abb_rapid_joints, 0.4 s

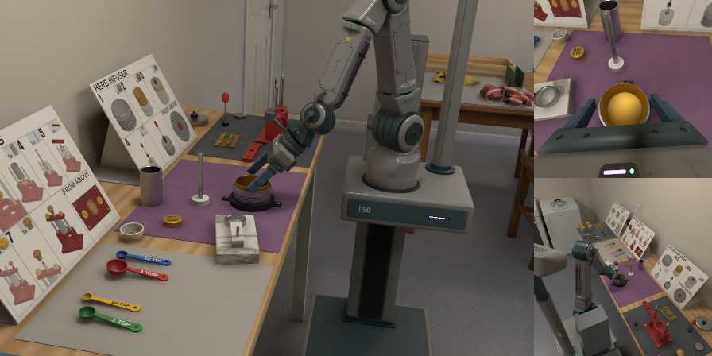R joints 44 11 2 141 -108 26 -41, 315 -354 66, 13 -67 -73, -98 -19 0, 99. Torso joints 465. Base. Camera 1668 -102 651, -91 -14 -39, -17 98 4
MoveAbsJ [44.2,10.6,2.2,141.4,-108.5,26.1,-41.2], vmax, fine, tool0;
g_MoveTo 99.0;
Set_torso [465.2];
Set_base [0.0,0.0,0.0];

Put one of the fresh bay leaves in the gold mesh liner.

MoveAbsJ [44.2,9.2,2.1,141.8,-108.7,26.2,-41.1], vmax, fine, tool0;
g_MoveTo 99.7;
Set_base [-0.1,0.0,0.0];
